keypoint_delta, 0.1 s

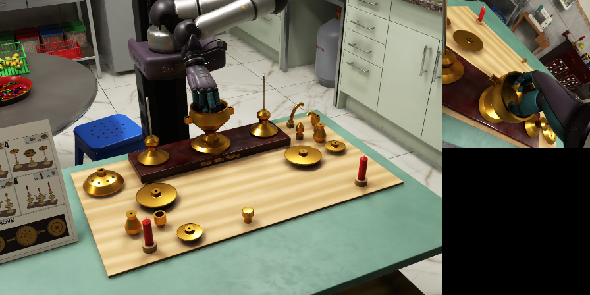R -57 666 1353, -4 100 -9, 43 -6 -90, 42, tips 16 30 123, 24 93 125, 6 81 127, -10 40 67, -22 40 59. Base. Camera 809, -1 50 86, 100 3 0

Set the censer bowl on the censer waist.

R500504500477503549523495452t501460497i501505499m496540492r500500500l500499499 B500500500
